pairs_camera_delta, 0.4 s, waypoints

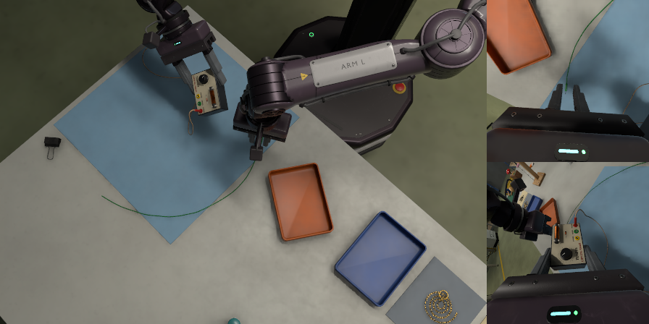R -76 -167 1021, 44 78 45, -85 19 50, 60. L 36 -52 1072, -2 31 95, -97 -25 6, 20. Camera 1060, 1 -30 -95

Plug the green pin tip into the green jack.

R: position x=+1 y=-1 z=-1 rotation rx=+0.7 ry=+0.3 rz=-0.1 grip=-10 | L: position x=+3 y=+12 z=+38 rotation rx=+0.0 ry=+0.3 rz=+1.2
